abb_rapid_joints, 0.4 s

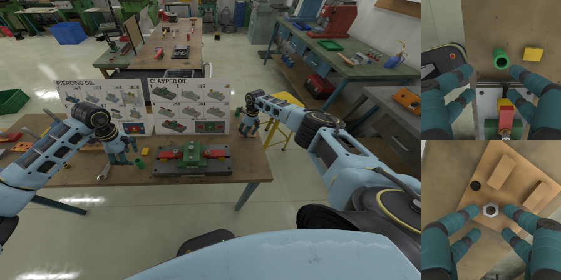R joints 66 38 -78 46 -102 79 -98, 564 -371 23, -8 -2 -100, 29 -96 -1, 29, tips 19 -22 131, 19 23 131, -19 22 131, -19 -22 131. L joints 58 42 -58 94 -113 99 28, 506 211 134, 1 -1 -100, 97 -26 1, 44, tips 19 30 130, 19 -30 131, -19 -30 131, -19 30 130. Torso joints 751. Base. Camera 127 -22 624, 59 -18 -79, -28 -96 0
T_ROB_R: MoveAbsJ [66.2,37.6,-78.4,46.2,-101.8,79.4,-98.3], vmax, fine, tool0;
T_ROB_R: g_MoveTo 28.6;
T_ROB_R: Set_thumb [18.7,-22.0,131.5];
T_ROB_R: Set_index [18.6,22.8,131.3];
T_ROB_R: Set_middle [-18.6,22.2,131.2];
T_ROB_R: Set_ring [-18.6,-22.2,131.1];
T_ROB_L: MoveAbsJ [57.6,41.9,-57.8,94.1,-113.1,99.2,28.5], vmax, fine, tool0;
T_ROB_L: g_MoveTo 43.6;
T_ROB_L: Set_thumb [18.7,30.1,130.5];
T_ROB_L: Set_index [18.6,-29.8,130.8];
T_ROB_L: Set_middle [-18.6,-30.0,130.6];
T_ROB_L: Set_ring [-18.6,29.9,130.4];
Set_torso [750.6];
Set_base [0.0,0.0,0.0];

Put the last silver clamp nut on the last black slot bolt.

T_ROB_R: MoveAbsJ [66.0,37.4,-78.4,45.9,-101.8,79.0,-98.5], vmax, fine, tool0;
T_ROB_R: g_MoveTo 16.5;
T_ROB_R: Set_thumb [18.7,-15.9,131.5];
T_ROB_R: Set_index [18.6,16.9,131.3];
T_ROB_R: Set_middle [-18.6,17.2,131.2];
T_ROB_R: Set_ring [-18.6,-17.2,131.1];
T_ROB_L: MoveAbsJ [57.6,41.7,-57.9,93.8,-113.1,99.2,28.4], vmax, fine, tool0;
T_ROB_L: g_MoveTo 44.1;
T_ROB_L: Set_thumb [18.7,29.8,130.5];
T_ROB_L: Set_index [18.6,-30.2,130.8];
T_ROB_L: Set_middle [-18.6,-29.8,130.7];
T_ROB_L: Set_ring [-18.6,29.8,130.5];
Set_base [0.0,-0.1,0.0];
